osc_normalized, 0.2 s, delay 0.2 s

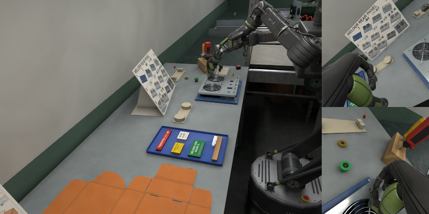R 593 -133 59, 5 -1 -100, 49 -87 3, 0, tips 17 35 106, 19 53 108, 6 43 70, -10 41 61, -21 39 56. L 403 267 329, -1 -1 -100, -100 1 1, 61, tips 14 -6 125, 19 -31 88, 4 -132 119, -9 -33 68, -19 -34 62. Base. Camera 315 1497 690, 33 -82 -47, -94 -34 -7

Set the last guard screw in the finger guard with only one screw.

[-0.001, 0.002, -0.009, 0.000, 0.000, 0.000, 1.00, 0.000, 0.000, 0.000, 0.000, 0.000, 0.000, 0.000, 0.000, 0.000, 0.000, 0.000, 0.000, 0.000, 0.000, 0.000, 0.000, 0.000, 0.000, 0.000, 0.000, 0.000, -0.27, 0.000, 0.000, 0.000, 0.000, 0.000, 0.000, 0.000, 0.000, 0.000, 0.000, 0.000, 0.000, 0.000, 0.000, 0.000, 0.000, 0.000, 0.000]
